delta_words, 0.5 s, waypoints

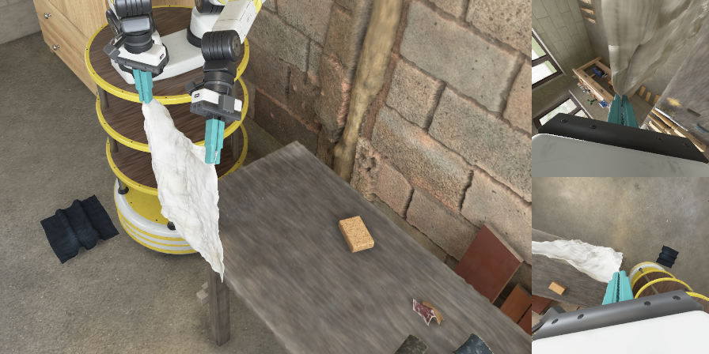R -258 894 1105, 0 100 0, -94 0 35, 2. L -87 910 915, -4 55 -83, 74 58 34, 2. Camera 1379, 2 73 69, 100 -3 0

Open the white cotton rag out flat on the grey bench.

R down 5 cw 3 close 2 L left 2 up 3 near 9 tipnear 1 tipright 3 close 2
